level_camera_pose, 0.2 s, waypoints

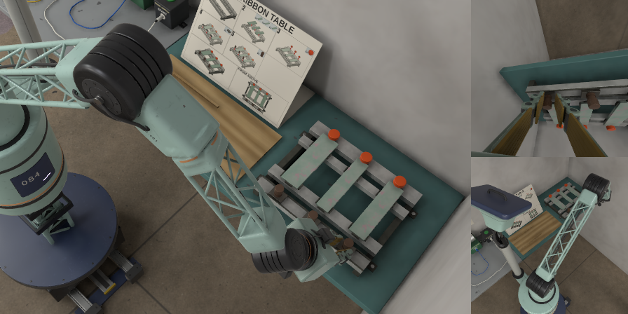R 326 1259 486, 57 76 32, -50 0 87, 30. Base. Camera 1349, 4 86 51, 100 -5 0
R581815372557576532450500587030 B500500500

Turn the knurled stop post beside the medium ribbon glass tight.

R583815370556576533449500586029
